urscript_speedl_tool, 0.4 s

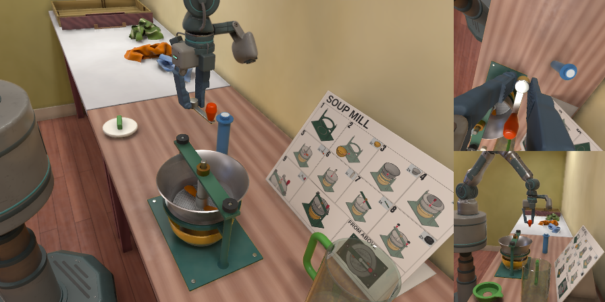R -43 400 732, 0 100 1, 82 0 58, 25. Camera 1413, 5 60 80, 100 -8 0

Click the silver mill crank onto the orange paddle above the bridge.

speedl(in_tool([-0.220, -0.100, -0.015, 0.02, 0.00, 0.16]), a=5)
rq_move(255)
